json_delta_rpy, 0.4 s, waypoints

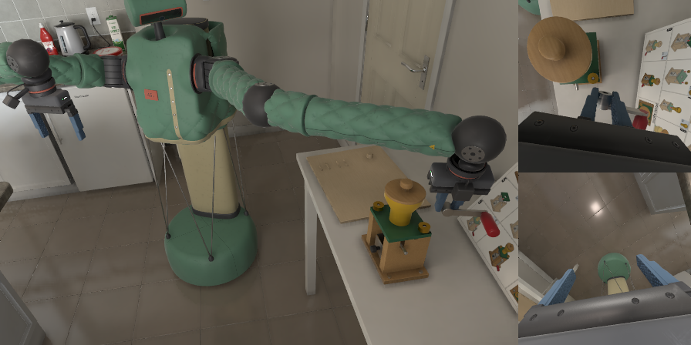R 684 1 361, 0 0 -100, 0 -100 0, 110. L 683 985 240, -23 -3 -97, -9 100 -1, 23. Base. Camera 1396 778 824, -77 -25 -58, -25 97 -8

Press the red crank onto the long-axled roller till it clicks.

{"right": {"position": {"x": 0.0, "y": 0.0, "z": 0.1}}, "left": {"position": {"x": 50.9, "y": -46.1, "z": -89.6}, "rotation": {"roll": 0.2, "pitch": 0.8, "yaw": 12.5}, "grip": 0.09}, "base": {"forward": 0.0, "left": 0.1, "turn_left": 0.0}}
